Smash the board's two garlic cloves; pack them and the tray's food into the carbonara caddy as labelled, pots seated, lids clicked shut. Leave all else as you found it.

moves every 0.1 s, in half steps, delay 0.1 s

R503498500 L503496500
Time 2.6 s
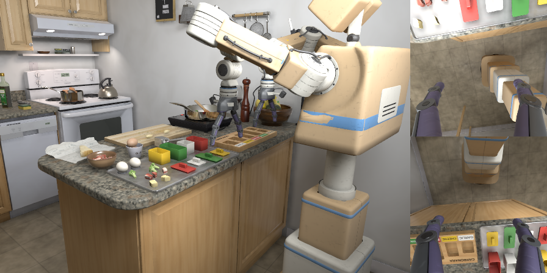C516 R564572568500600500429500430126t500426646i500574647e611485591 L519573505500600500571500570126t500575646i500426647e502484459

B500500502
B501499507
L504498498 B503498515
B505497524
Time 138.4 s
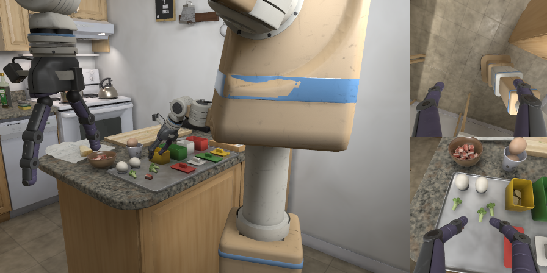C516 R451596520454584528551499586040t500471646i500528647e544554488 L447540357500600500523500597126t500575646i500426647e454461306

R478524444499492502500
R489516466499494502500
R497504486
hold
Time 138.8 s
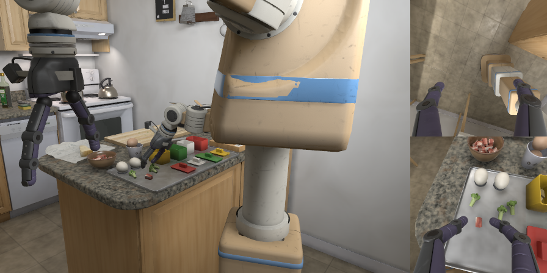C516 R448600512452584526547500588040t500471646i500528647e542554487 L447540357500600500523500597126t500575646i500426647e454461306

hold
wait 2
R502498501
R502500504
hold
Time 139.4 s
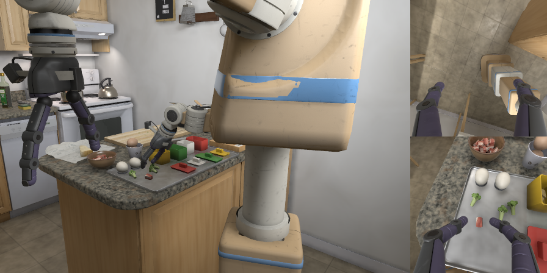C516 R447600512452584525547500588040t500471646i500528647e542554486 L447540357500600500523500597126t500575646i500426647e454461306

hold
hold
R504522501t500506500i500495500
R506548502
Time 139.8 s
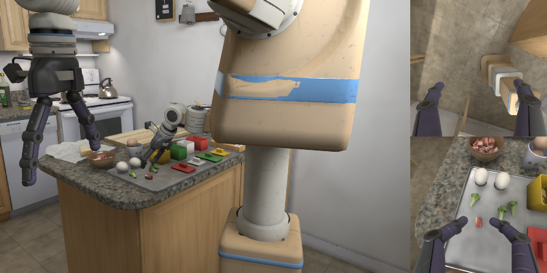C516 R448602512452584525547500588038t500472646i500528647e542554486 L447540357500600500523500597126t500575646i500426647e454461306

R504560501t500506500i500495500
R504554501t500506500i500495500
R503530499t500506500i500495500
R503510499t500506500i500495500
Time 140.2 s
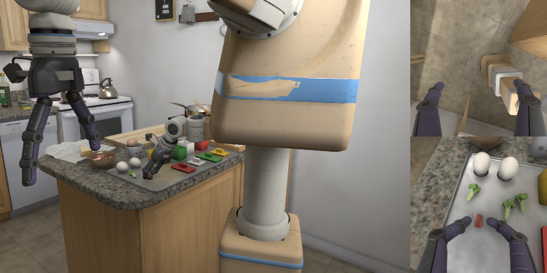C516 R448613512452584525547500588024t500481646i500521647e542554483 L447540357500600500523500597126t500575646i500426647e454461306

Rt500506500i500495500
Rt500506500i500495500
Rt500506500i500495500
Rt500501500i500498500
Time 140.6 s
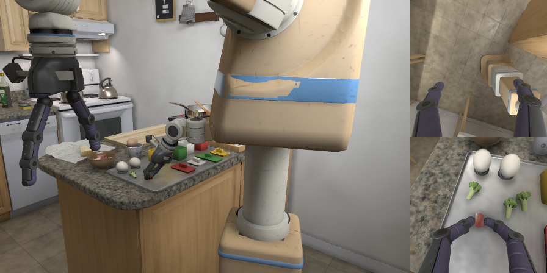C516 R448613512452584525547500588013t500487647i500517647e542554483 L447540357500600500523500597126t500575646i500426647e454461306

Rt500503498i500495498
Rt500506497i500490496
Rt500508496i500488495
R502494501t500507497i500490496
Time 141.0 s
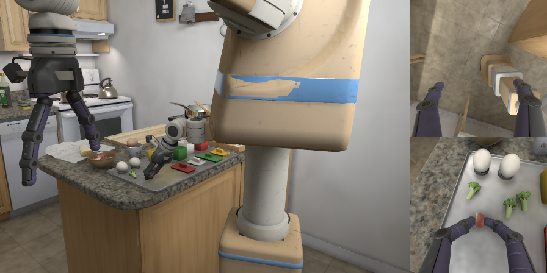C516 R448613512452584525547500588011t500488646i500516646e542554483 L447540357500600500523500597126t500575646i500426647e454461306

R503482502t500504499i500495499
R503466502i500495498e503498514
R505444503501500498500
R508430510i500494498
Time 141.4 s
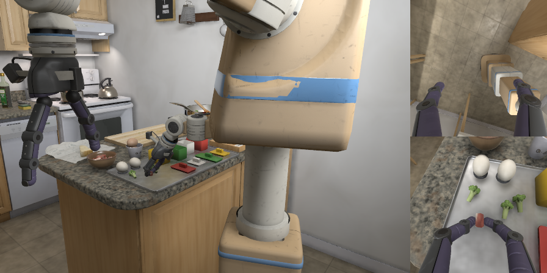C516 R448607513452584526547500588012t500488646i500516646e543554485 L447540357500600500523500597126t500575646i500426647e454461306

R518426534i500493498
R529436557t500505498i500492498
R540460579t500506498i500490497
R547484591t500507497i500489496
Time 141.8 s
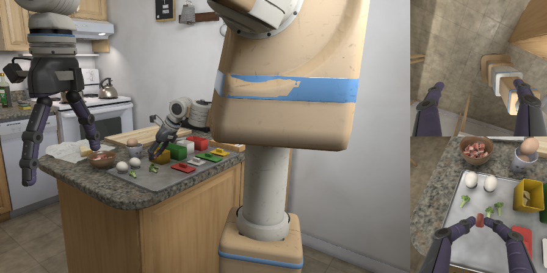C516 R453594523452584526547500588011t500488646i500516647e544554483 L447540357500600500523500597126t500575646i500426647e454461306

R552498597t500506498i500491497
R554500601t500504498i500494498
R554500601e440492502
R554500601e443490529
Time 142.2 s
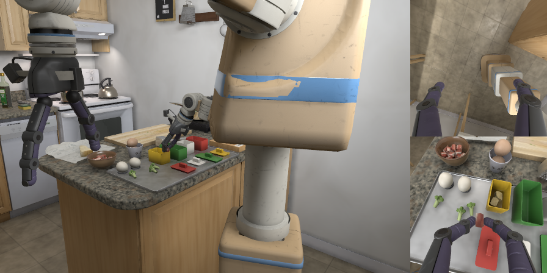C516 R463594543452584525547500588011t500488646i500516647e532553476 L447540357500600500523500597126t500575646i500426647e454461306

R558498603e448488547
R555498599e458486561
R555496599e472486576
R556496599e488484584
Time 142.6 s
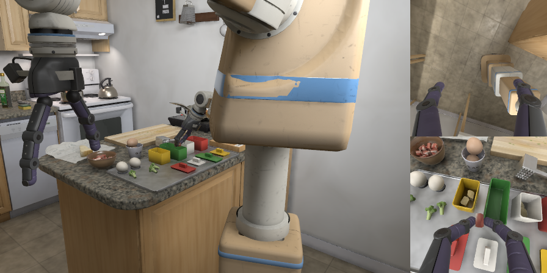C516 R473595561452584525547500588012t500487646i500516647e524551483 L447540357500600500523500597126t500575646i500426647e454461306

R555496599e502482589
R554496601e514480592
R554496598t500505498i500493497e526476593
R552496594t500506498i500492497
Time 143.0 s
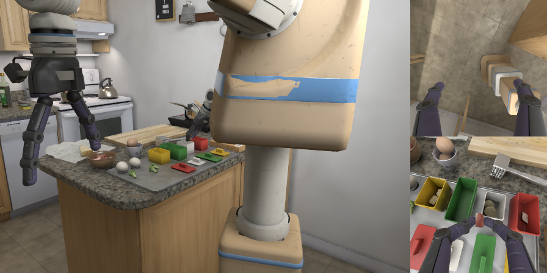C516 R484595584452584525547500588012t500487646i500516647e524546506 L447540357500600500523500597126t500575646i500426647e454461306

R553498592i500490496
R551502589t500507497i500489496
R540512572t500508497i500488495
R530518552i500487495
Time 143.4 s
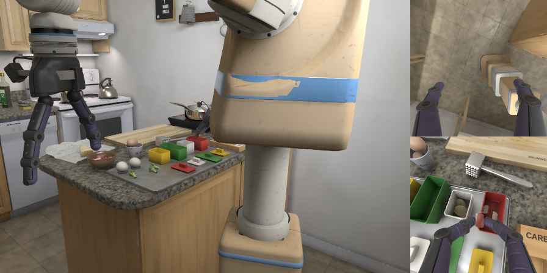C516 R494596603452584525547500588011t500488646i500515646e533537524 L447540357500600500523500597126t500575646i500426647e454461306

R517512524t500508497
R508502506
Rt500507497i500489496
Rt500504499i500493498
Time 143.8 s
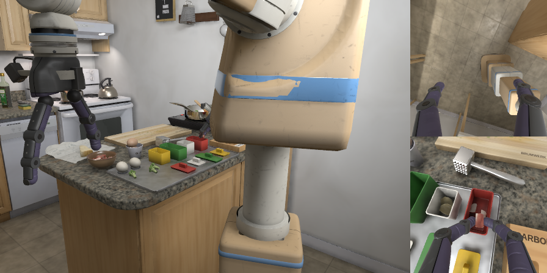C516 R496598607452584526547500588011t500488646i500515646e535534528 L447540357500600500523500597126t500575646i500426647e454461306

Rt500503499i500495498
hold
hold
hold
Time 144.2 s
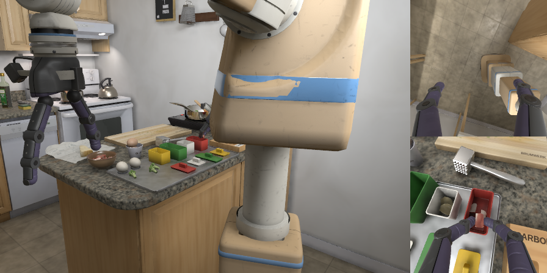C516 R496598607452584526547500588012t500487646i500516646e535534528 L447540357500600500523500597126t500575646i500426647e454461306

hold
hold
R501496496
R500494493
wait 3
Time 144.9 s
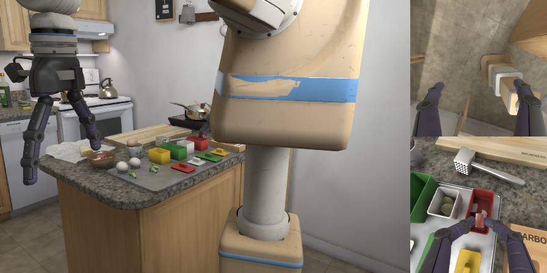C516 R496598606452584526547500588012t500487646i500516646e535535528 L447540357500600500523500597126t500575646i500426647e454461306

Rt500502499i500496499
R502494497t500501500i500499500
R502492497t500498500i500502500
R499492494t500496500i500504500
R486486478t500489500i500508500
R472482456502502501500t500486500i500512500
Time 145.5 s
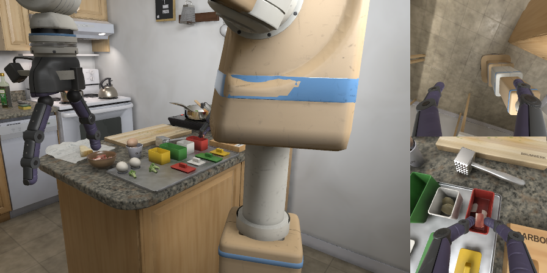C516 R496597606452584526547500588017t500484646i500518646e534536526 L447540357500600500523500597126t500575646i500426647e454461306

R458482434502504501500i500508500
R446488419500506500500t500495500i500504500
R439494412
R438496411499504502500
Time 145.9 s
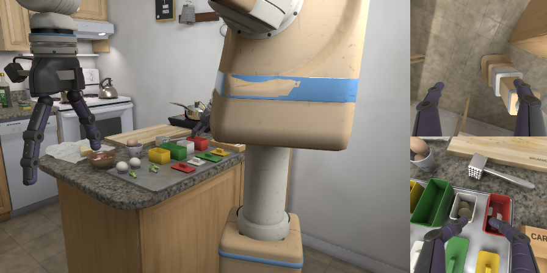C516 R486595592453584528550499587039t500472646i500527647e526544510 L447540357500600500523500597126t500575646i500426647e454461306

R439498409499504502500
R439496412499504502500
R439498412500504500500
R438498411502504501500
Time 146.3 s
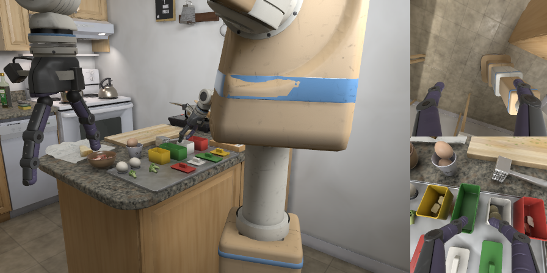C516 R473595574454584528553500585038t500472647i500527647e524549493 L447540357500600500523500597126t500575646i500426647e454461306

R441498413502504501500
R440496415499504502500e532512471
R440496415499504502500
R438498414499504502500
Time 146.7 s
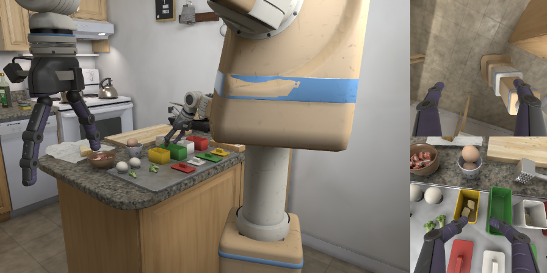C516 R460595556455584530555500583038t500472647i500527647e531552486 L447540357500600500523500597126t500575646i500426647e454461306

R439498412500504500500
R438498411500504500500
R439498409500504500500
R438500411499504502500
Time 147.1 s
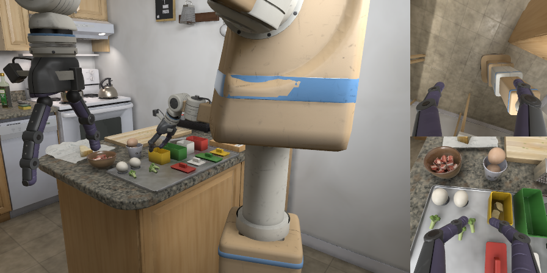C516 R448595540456584532558500581038t500472647i500527647e533553488 L447540357500600500523500597126t500575646i500426647e454461306

R443506417499504502500
R449514426500504500500
R460520441e462490495
R470522452500502500500e468492490
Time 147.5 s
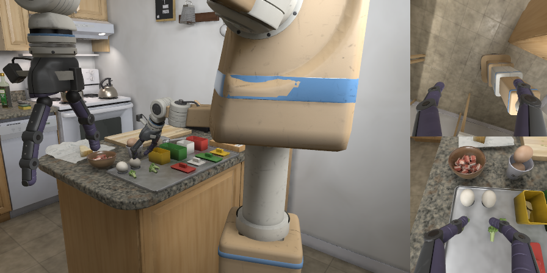C516 R435597522457584534561500579038t500472647i500527647e525550490 L447540357500600500523500597126t500575646i500426647e454461306

R484514474
R495504489499500502500
hold
R504498501
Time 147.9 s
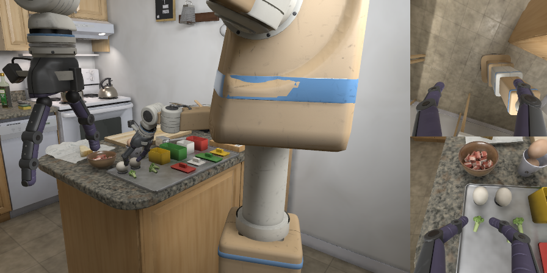C516 R432600517457584534562500579038t500472647i500527647e523550489 L447540357500600500523500597126t500575646i500426647e454461306

hold
hold
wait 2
R503498502
R504500505
